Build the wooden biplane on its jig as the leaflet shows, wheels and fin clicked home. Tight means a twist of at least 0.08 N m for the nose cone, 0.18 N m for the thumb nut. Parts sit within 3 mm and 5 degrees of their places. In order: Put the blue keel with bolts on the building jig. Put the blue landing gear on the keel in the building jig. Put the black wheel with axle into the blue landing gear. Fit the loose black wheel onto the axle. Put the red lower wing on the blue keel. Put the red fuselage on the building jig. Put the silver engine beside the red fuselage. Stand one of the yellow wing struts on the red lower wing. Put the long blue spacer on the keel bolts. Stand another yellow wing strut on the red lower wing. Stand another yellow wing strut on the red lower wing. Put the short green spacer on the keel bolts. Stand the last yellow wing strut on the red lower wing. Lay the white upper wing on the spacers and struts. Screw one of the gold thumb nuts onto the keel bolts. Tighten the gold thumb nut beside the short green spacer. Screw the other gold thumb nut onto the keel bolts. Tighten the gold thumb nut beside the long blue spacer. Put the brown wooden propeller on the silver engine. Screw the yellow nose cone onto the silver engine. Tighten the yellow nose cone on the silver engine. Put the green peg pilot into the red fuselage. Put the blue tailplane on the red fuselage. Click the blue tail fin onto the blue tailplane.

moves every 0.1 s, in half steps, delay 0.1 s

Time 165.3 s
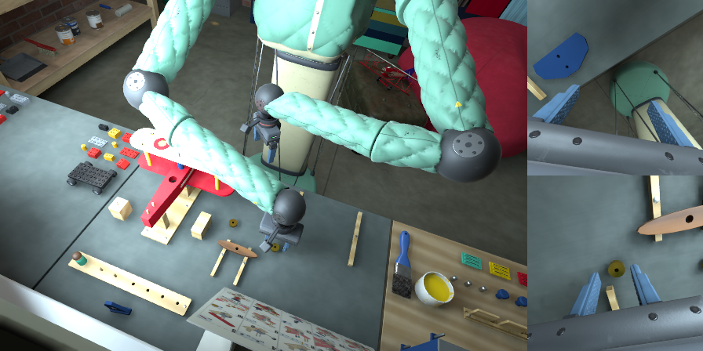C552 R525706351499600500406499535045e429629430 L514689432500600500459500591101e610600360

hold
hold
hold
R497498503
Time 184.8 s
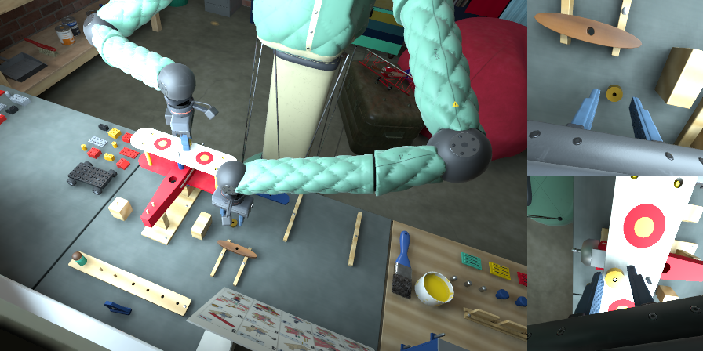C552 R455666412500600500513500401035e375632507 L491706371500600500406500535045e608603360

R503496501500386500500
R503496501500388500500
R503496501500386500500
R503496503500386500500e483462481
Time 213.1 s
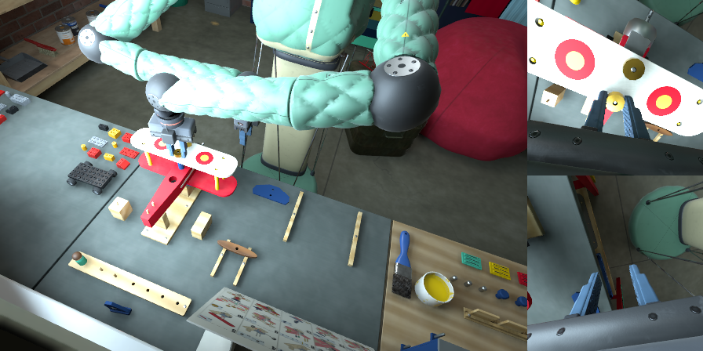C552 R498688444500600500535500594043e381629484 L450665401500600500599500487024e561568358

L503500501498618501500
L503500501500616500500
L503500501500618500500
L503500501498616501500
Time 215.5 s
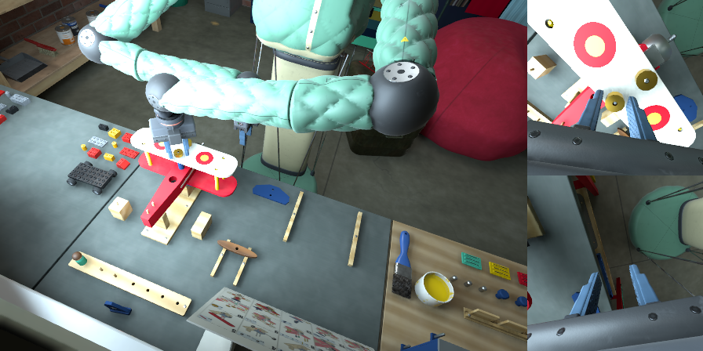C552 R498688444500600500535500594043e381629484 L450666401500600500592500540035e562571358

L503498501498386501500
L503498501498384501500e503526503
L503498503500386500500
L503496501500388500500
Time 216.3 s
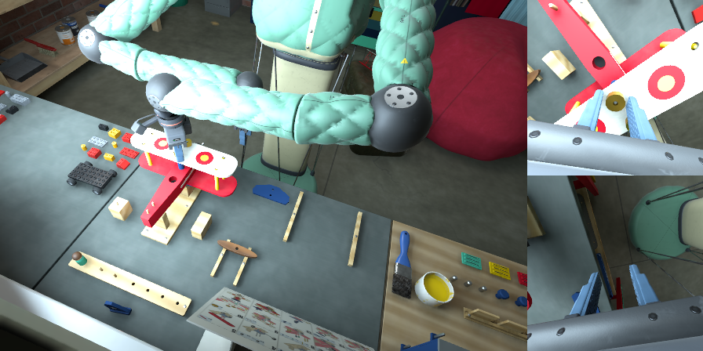C552 R498688444500600500535500594043e381629484 L450666401500600500456500590035e566582358

L503496501500384500500
L503496501498386501500
L503498503500386500500
L503498501500388500500
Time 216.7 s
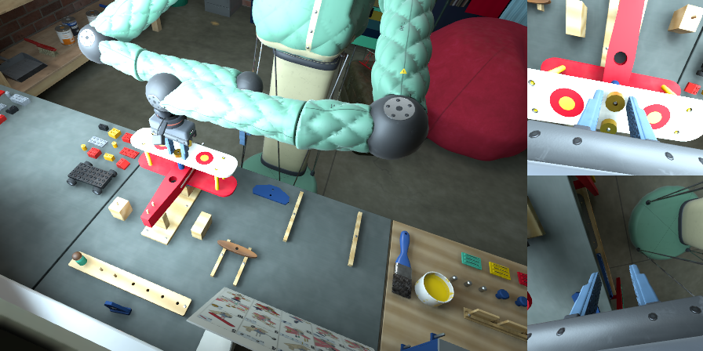C552 R498688444500600500535500594043e381629484 L450666401500600500404500529035e567588359

L503498501500386500500
L503498501500386500500
L503498503500392500500e503538512
L503498501500430500500
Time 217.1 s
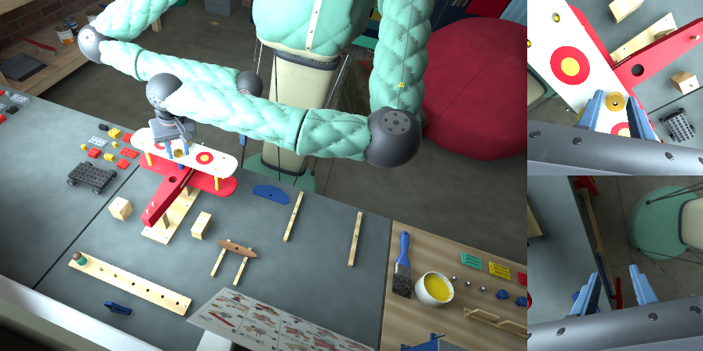C552 R498688444500600500535500594043e381629484 L450666401500600500413500451035e569597361

L501496502500472500500
hold
hold
L503496501500514500465
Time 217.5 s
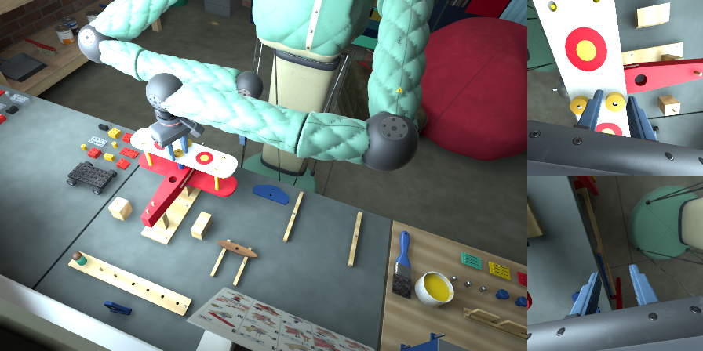C552 R498688444500600500535500594043e381629484 L450666401500600500432500427035e570599362

L503496503500532500500
L503496501500564500500
L503498501500594500500
L503498501498612501500
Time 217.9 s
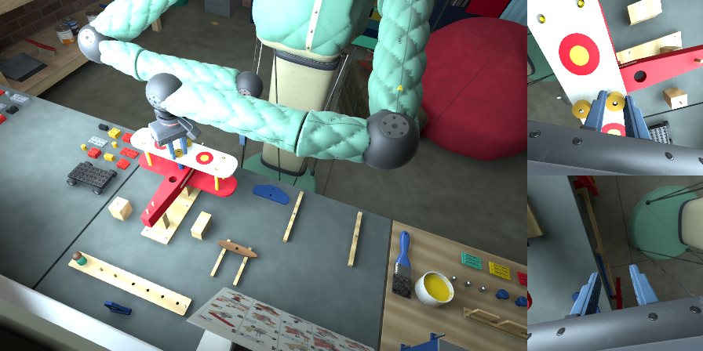C552 R498688444500600500535500594043e381629484 L450666401500600500417500444025e569597361

L503498503498614501500
L503498503500612500500e488464492
L503498501500614500500
L503498501500614500500
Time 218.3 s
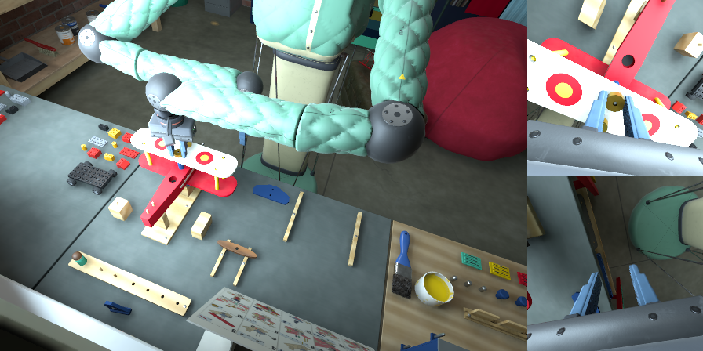C552 R498689444500600500535500594043e381629484 L450666401500600500402500520024e567589360

L503498503500616500500
L503498503500612500500
L503498501500612500500e490474498
L503498501500614500500
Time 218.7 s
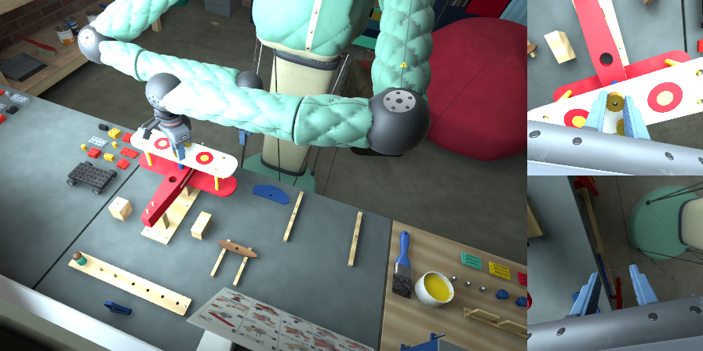C552 R498688444500600500535500594043e381629484 L450666401500600500438500579024e565582359

L503498501500616500500
L503498501500612500500
L503498501500614500500e487474499
L503498501500616500500
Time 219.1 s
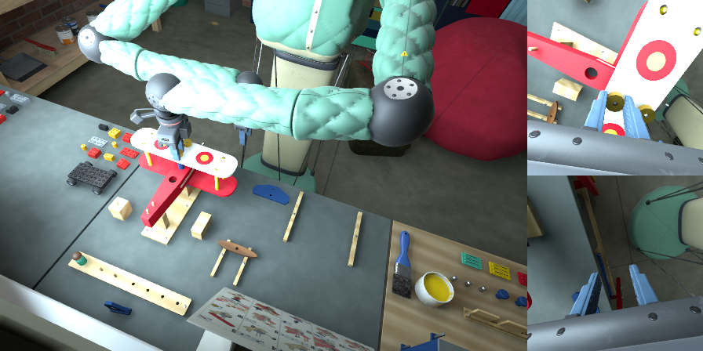C552 R498688444500600500535500594043e381629484 L450666401500600500523500597024e564577358

L503498501500612500500
L503498501500614500500
L503498501500612500500
L503498501500614500500
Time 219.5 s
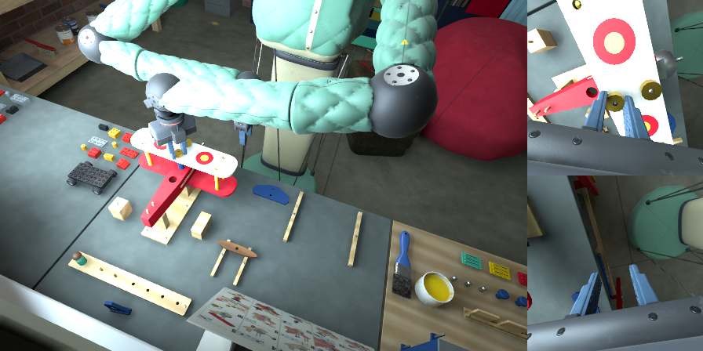C552 R498688444500600500535500594043e381629484 L450666401500600500586500550024e562571358

L503498501500614500500
L503498501500614500500e490486502
L503498501500614500500
L503498501500612500500
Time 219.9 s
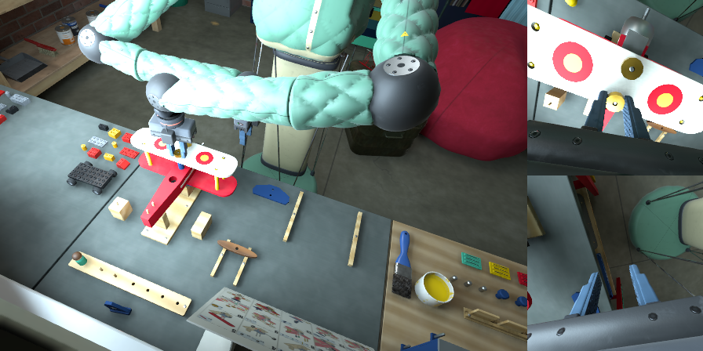C552 R498688444500600500535500594043e381629484 L450666401500600500596500472024e561567358

L503498501500612500500
L503498501500612500500
L503498501500612500500
L503498501500616500500e490488502
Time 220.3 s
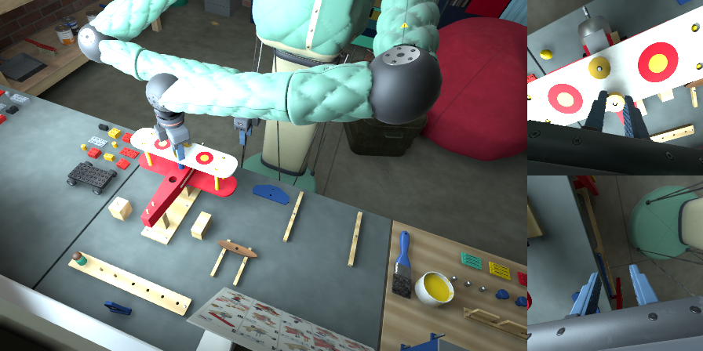C552 R498689444500600500535500594043e381629484 L450666401500600500556500417024e559564358

L503498501500608500500
L503498501500568500500
L503498501500526500500
hold
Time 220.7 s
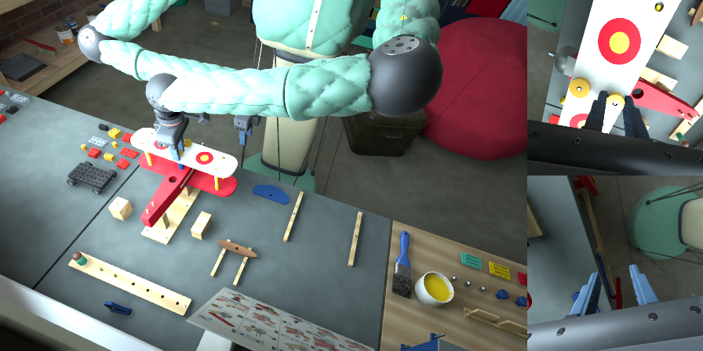C552 R498688444500600500535500594043e381629484 L450666401500600500480500402024e558561358

hold
L503498501500490500511
L503498501500476500500
L503498501500440500500
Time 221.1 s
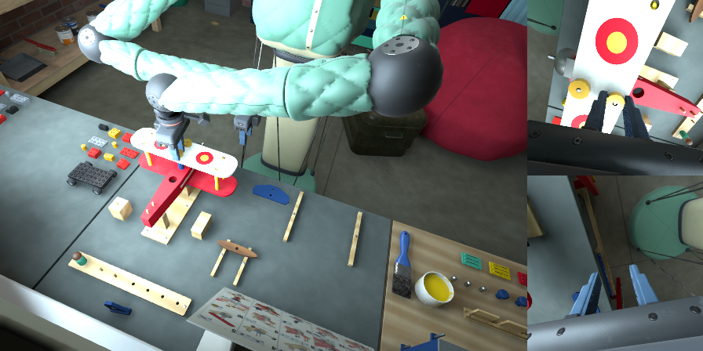C552 R498688444500600500535500594043e381629484 L450666401500600500480500402024e558561358

L503498501500408500500
L503496503500390500500e500516500
Re497496497 L503496503500386500500
L503496503500386500500
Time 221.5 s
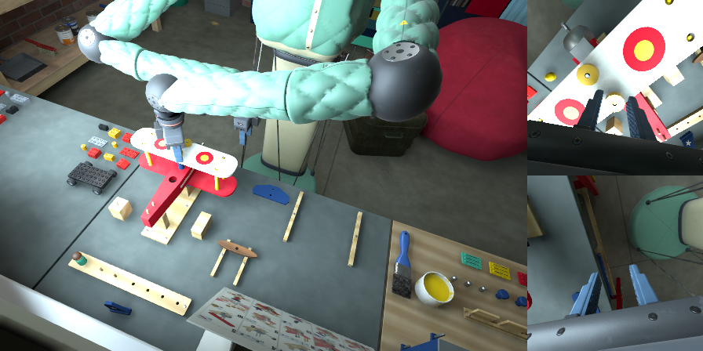C552 R498688444500600500535500594043e381629484 L450666401500600500535500406035e559563358

L503494501500386500500
L503500503500384500500
L501498502500384500500
L501496502500388500500
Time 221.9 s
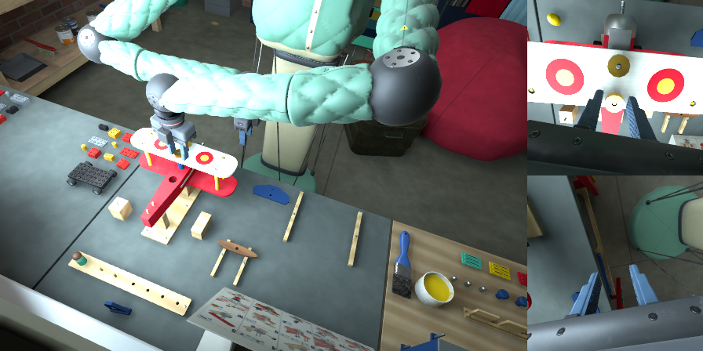C552 R498689444500600500535500594043e381629484 L450666401500600500588500452035e560565358

L503498501500388500500
L503498501498386501500
L503496501498384501500
L503496501500386500500
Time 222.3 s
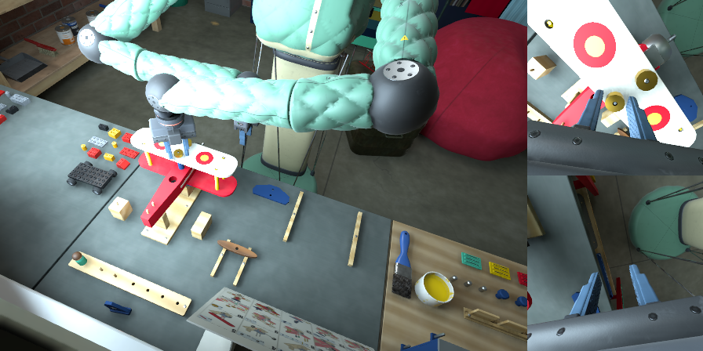C552 R498688444500600500535500594043e380629484 L450666401500600500592500540035e561570358

L503498501500384500500
L503498501500384500500
L503498503500386500500e503526503
L503498503500384500500
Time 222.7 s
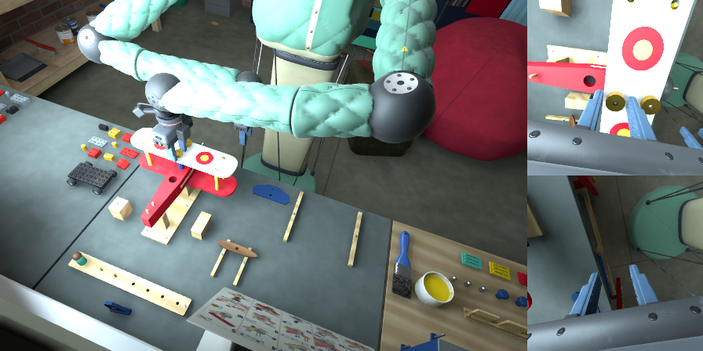C552 R498688444500600500535500594043e381629484 L450666401500600500535500594035e563576358

L503494501498386501500
L503496501498386501500
L503498501500386500500
L503498501500386500500
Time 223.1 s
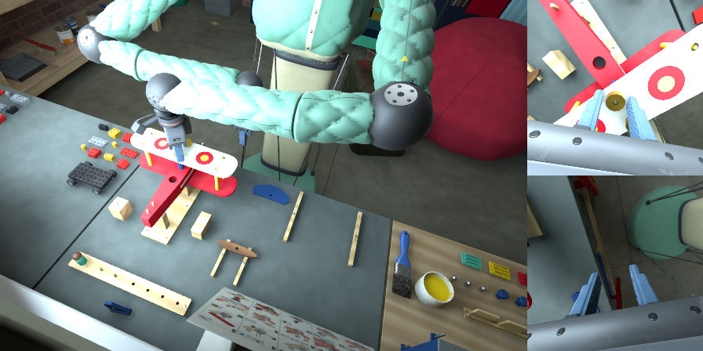C552 R498688444500600500535500594043e380629484 L450666401500600500455500589035e565581358

L503498503500384500500
L503496501500386500500
L503498501500386500500e503532507
L503498501500386500500
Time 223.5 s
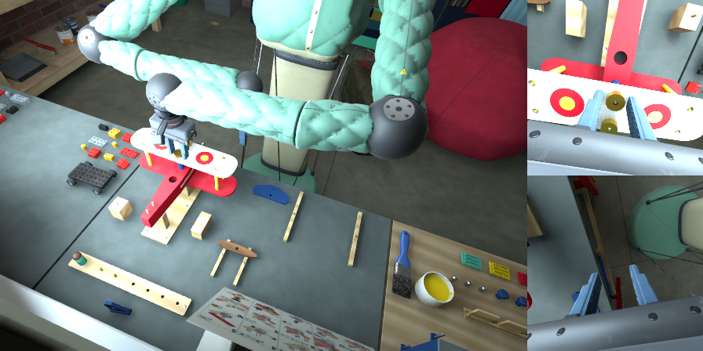C552 R498688444500600500535500594043e380629484 L450666401500600500408500539035e567588359

L502498504500386500500
L503498503500384500500
L503496501500392500500
L503496501500430500500
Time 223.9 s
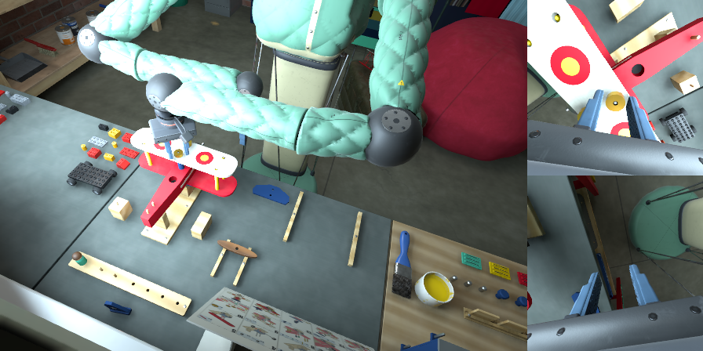C552 R498688444500600500535500594043e380629484 L450666401500600500413500451035e569595361

hold
hold
hold
L503498501500514500465
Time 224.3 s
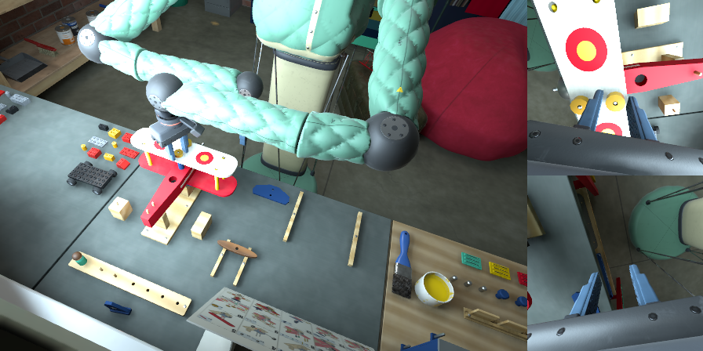C552 R498688444500600500535500594043e380629484 L450666401500600500432500427035e570599362

L503498501500532500500
L503496501498564501500
L503496501498594501500e488466492
L503496501500610500500
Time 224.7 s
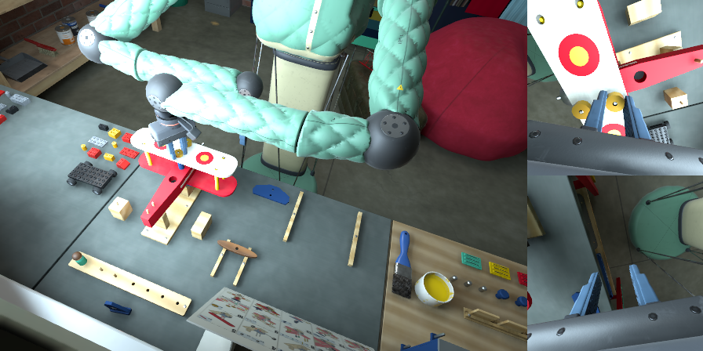C552 R498688444500600500535500594043e380629484 L450666401500600500421500438025e569597361

L503496503500612500500
L503496503500614500500
L503496503500616500500e487466495
L503496503500614500500
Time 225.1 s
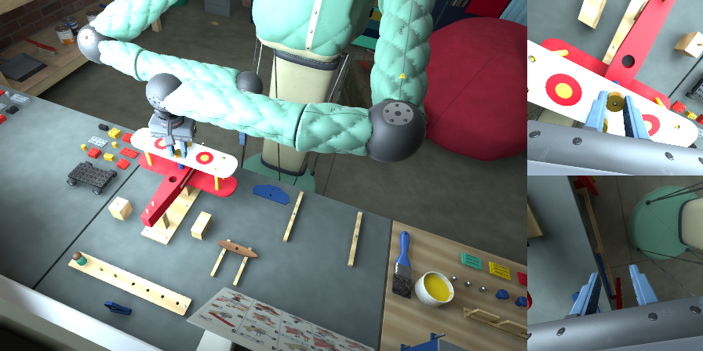C552 R498689444500600500535500594043e380629484 L450666401500600500402500520024e567589360

L503496503500614500500
L503496503500614500500
L503496503500612500500e486470497
L503496501500614500500
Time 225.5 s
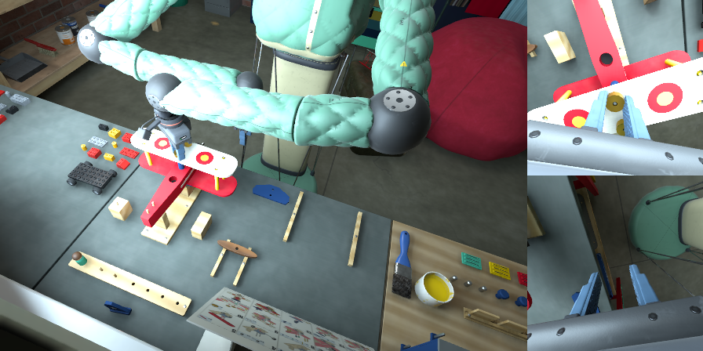C552 R498689444500600500535500594043e381629484 L450666401500600500447500585024e565582358

L503496501500614500500
L503496501500614500500
L503496501500614500500
L503496501500614500500
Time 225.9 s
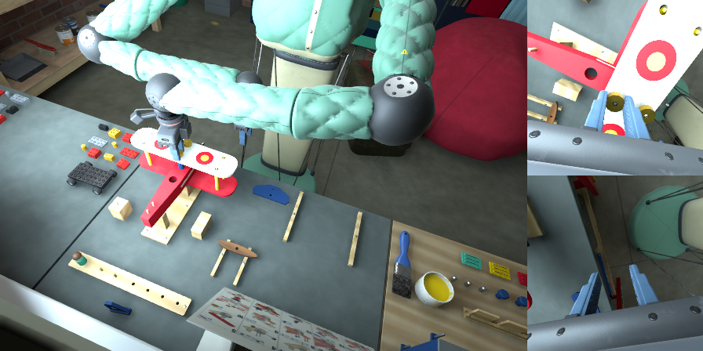C552 R498688444500600500535500594043e380629484 L450666401500600500524500597024e563576358

L503496501500612500500e489480500
L503496501500612500500
L503496501500612500500
L503496501500614500500
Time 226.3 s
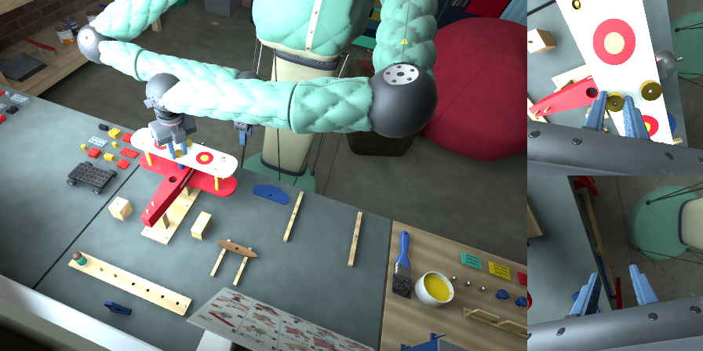C552 R498688444500600500535500594043e381629484 L450666401500600500586500550024e562571358

L503496501500614500500
L503496501500614500500e492486501
L503496501500616500500
L503496501500614500500
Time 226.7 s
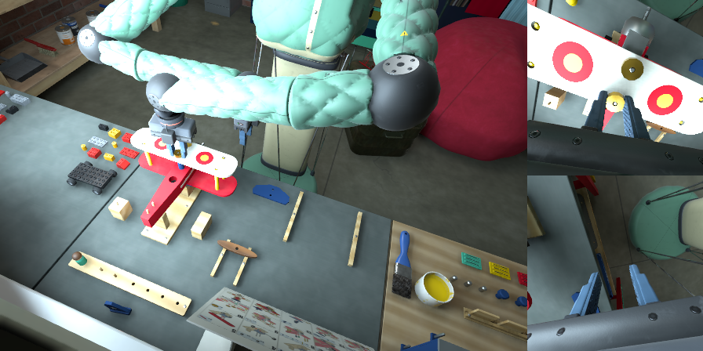C552 R498688444500600500535500594043e381629484 L450666401500600500596500472024e560567358

L503496501500612500500
L503496501500614500500e490488502
L503496501500614500500
L503496501500614500500
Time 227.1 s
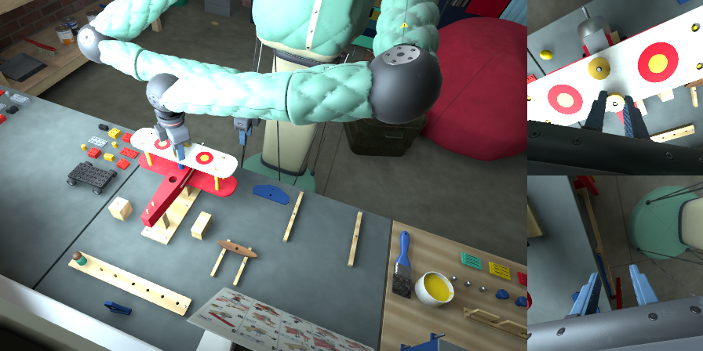C552 R498689444500600500535500594043e381629484 L450666401500600500547500411024e559563358

L503496501500604500500
L503496501500568500500
L503496501500528500500
L503496501500506500500
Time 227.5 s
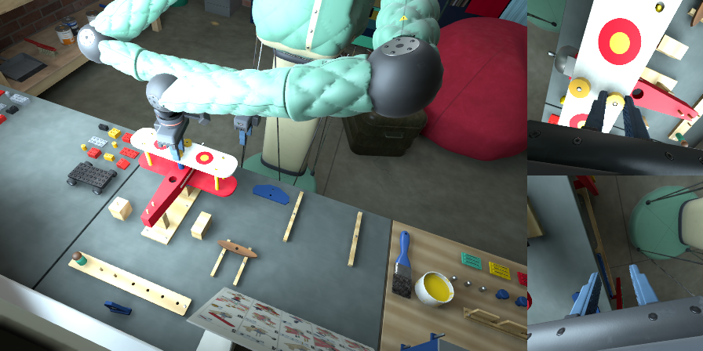C552 R498688444500600500535500594043e381629484 L450666401500600500480500402024e558561358

hold
hold
hold
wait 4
L503496501500490500511
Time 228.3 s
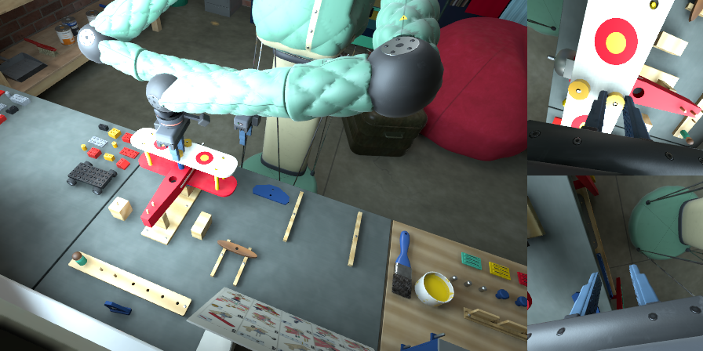C552 R498688444500600500535500594043e381629484 L450666401500600500477500403024e558561358

L503496501500474500500
L503496501500440500500e498508501
L503496503500408500500
L503496503500390500500
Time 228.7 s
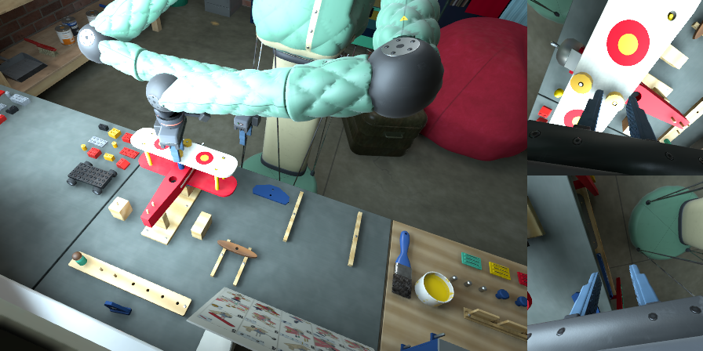C552 R498688444500600500535500594043e381629484 L450666401500600500497500400035e558561358

L503496501500386500500
L503496501500386500500
L503498503500384500500
L503498503500386500500e504524500
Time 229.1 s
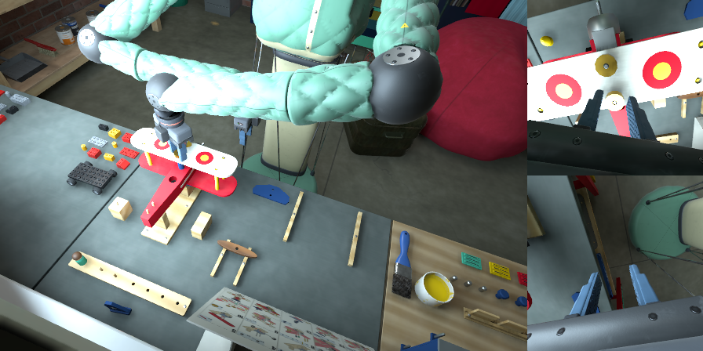C552 R498688444500600500535500594043e381629484 L450666401500600500570500428035e559564358

L503496501500386500500
L503496501500388500500
L503498501500386500500
L503498501500388500500e501522502
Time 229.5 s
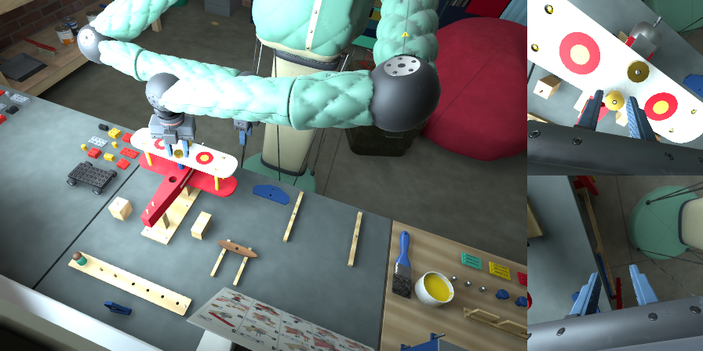C552 R498688444500600500535500594043e380629484 L450666401500600500599500511035e561568358

L503496501500386500500
L503496501498384501500
L503498503498384501500
L503498503500384500500
